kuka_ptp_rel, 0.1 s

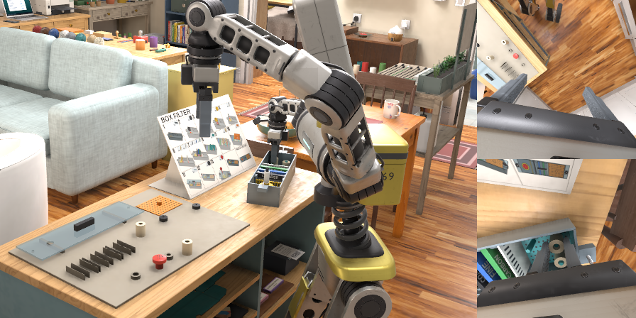R joints 110 123 -112 61 -97 80 -38, 42 -736 63, 0 0 -100, -36 -93 0, 27. L joints 154 36 -122 77 -45 112 -145, 392 242 512, 0 0 -100, 0 100 0, 110. Torso joints 447. Base. Camera 479 1409 878, -13 -93 -35, -99 12 5

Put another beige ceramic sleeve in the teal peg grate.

R: PTP_REL {A1 0.35, A2 -0.20, A3 -0.69, A4 -0.41, A5 0.13, A6 -0.40, A7 -0.10}
R: GRIP(0.1)
